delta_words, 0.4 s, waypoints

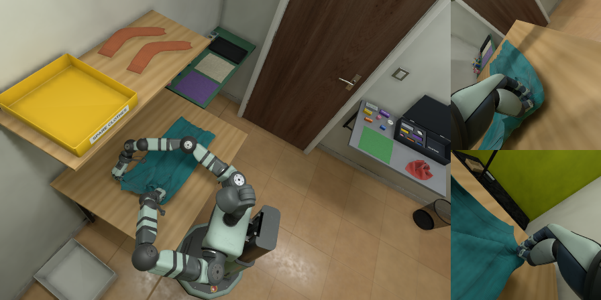R -297 1329 588, -6 99 -13, -51 -15 -85, 0, tips 11 35 103, 18 39 105, 2 41 107, -11 39 102. L -79 1328 483, -4 100 -7, -42 -8 -91, 0, tips 12 -36 102, 18 -48 104, 3 -49 105, -11 -45 102. Base. Camera 1429, 17 83 53, 98 -20 0

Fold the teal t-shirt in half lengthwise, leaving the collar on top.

R right 9 up 35 away 18 tipnear 4 tipleft 2t506530482i498481489m502487492r500501500 L right 10 up 35 away 18 tipnear 5 cw 1 tipleft 2 close 1t503489495i499509497m500504498r500500500 B500500500
